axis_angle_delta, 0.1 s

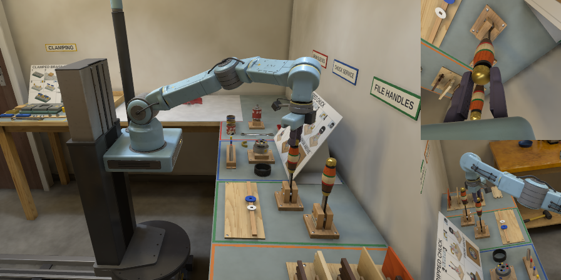R 631 -331 233, -1 -1 -100, 61 79 -2, 24. Base. Camera 419 -1148 592, -6 91 -41, 100 6 -2

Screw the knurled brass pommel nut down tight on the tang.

position: 0.1 -0.1 0.0; rotation: 0.00 0.00 -1.00 9.2; gripper: 1.6
base: 0.0 0.0 0.0
